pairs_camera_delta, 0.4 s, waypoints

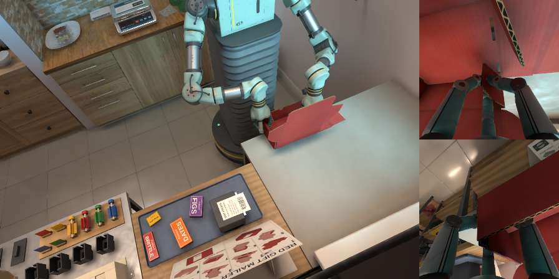R 263 -47 1197, 25 75 62, 71 29 -64, 5, tips 0 -10 142, 13 7 142, -7 1 140. L 482 -87 1159, 14 78 61, 79 -45 41, 0, tips 0 5 144, 4 -8 146, -6 -7 146. Base. Camera 1802, -16 -55 -82

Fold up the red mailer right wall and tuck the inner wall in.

R: position x=+0 y=-2 z=-3 rotation rx=+0.0 ry=+0.0 rz=+0.0 grip=-5 thumb thumb_x=+0 thumb_y=+8 thumb_z=-4 index index_x=-15 index_y=-8 index_z=-9 middle middle_x=+10 middle_y=-3 middle_z=-6 | L: position x=+0 y=+0 z=+0 rotation rx=-0.1 ry=+0.1 rz=-0.1 grip=+33 thumb thumb_x=+0 thumb_y=-22 thumb_z=-15 index index_x=-29 index_y=+22 index_z=-29 middle middle_x=+30 middle_y=+21 middle_z=-28 | base forward=+0 left=+0 turn_left=+0.0
